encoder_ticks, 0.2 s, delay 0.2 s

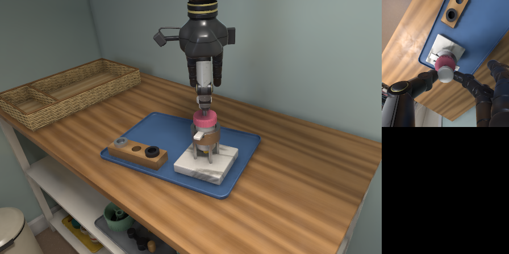R joints -6 32 -20 107 16 43 28, 685 -104 208, 1 0 -100, 64 -77 1, 27, tips 0 -26 175, 30 95 176, 0 24 177, -30 94 176. Torso joints 570. Base. Camera 286 356 504, 60 -61 -53, -74 -67 -6
1978,2413,1818,3270,2230,2533,2361,27,0,-26,175,30,95,176,0,24,177,-30,94,176,570,0,0,2048

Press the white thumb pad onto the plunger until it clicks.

1982,2427,1823,3270,2236,2522,2358,12,0,1,162,30,95,176,0,-19,155,-30,94,176,569,0,0,2048
